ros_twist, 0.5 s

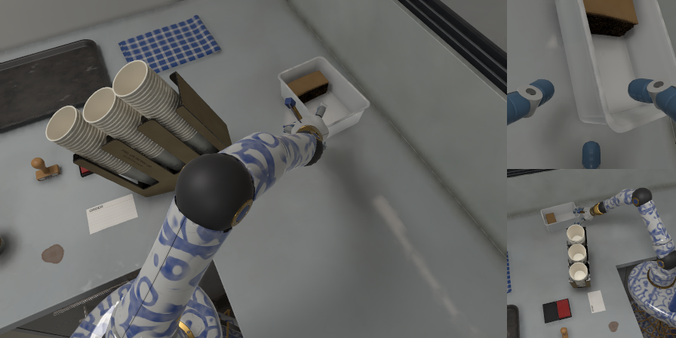R 711 -137 95, 77 7 -63, 23 -96 17, 72, tips 0 -44 146, 38 22 147, -38 22 146. Base. Camera 114 -208 831, 48 20 -86, 35 -94 -3

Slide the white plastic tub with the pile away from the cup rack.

twist: {linear: {x: 0.070, y: -0.052, z: -0.059}, angular: {x: -0.27, y: -0.12, z: 0.19}}
gripper: {position: 0.071}
thumb: {thumb_x: 0.000, thumb_y: 0.000, thumb_z: 0.000}
index: {index_x: 0.000, index_y: 0.000, index_z: 0.000}
middle: {middle_x: 0.000, middle_y: 0.000, middle_z: 0.000}
cmd_vel: {linear: {x: 0.000, y: 0.000}, angular: {z: 0.000}}
